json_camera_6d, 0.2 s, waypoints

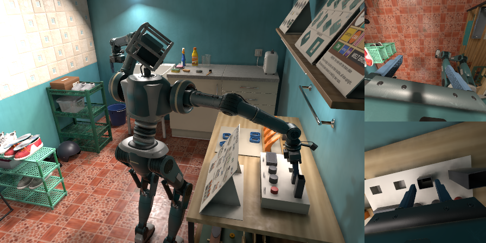R 539 232 1209, 25 90 37, -25 43 -87, 48. L -463 -364 1871, 2 90 43, 87 19 -45, 110. Base. Camera 870, -3 -90 -43
{"right": {"position": [0.539, 0.232, 1.209], "rotation": [0.936, -0.121, -0.330, -0.251, 0.425, -0.870], "gripper": 0.048}, "left": {"position": [-0.463, -0.364, 1.871], "rotation": [0.487, -0.384, 0.784, 0.873, 0.190, -0.449], "gripper": 0.110}, "base": [0.000, 0.000, 0.000]}

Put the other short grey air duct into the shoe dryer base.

{"right": {"position": [0.544, 0.157, 1.205], "rotation": [0.934, -0.129, -0.333, -0.252, 0.420, -0.872], "gripper": 0.049}, "left": {"position": [-0.464, -0.364, 1.871], "rotation": [0.487, -0.384, 0.784, 0.873, 0.190, -0.449], "gripper": 0.110}, "base": [0.001, 0.000, 0.000]}
